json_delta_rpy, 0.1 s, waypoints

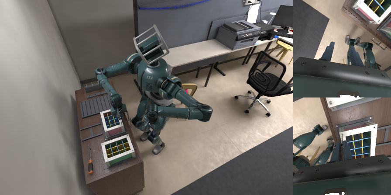R 417 51 997, 1 2 -100, 94 -34 0, 8. L 349 330 1078, 0 0 -100, 0 -100 0, 44. Base. Camera 741 727 1975, -46 -52 -72, -75 67 -1

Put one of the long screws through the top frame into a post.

{"right": {"position": {"x": -0.1, "y": -0.1, "z": -43.6}, "grip": 0.00}, "left": {"position": {"x": 0.3, "y": -0.9, "z": 0.6}, "rotation": {"roll": 0.0, "pitch": 0.1, "yaw": 0.0}}, "base": {"forward": 0.2, "left": 0.7, "turn_left": 0.0}}
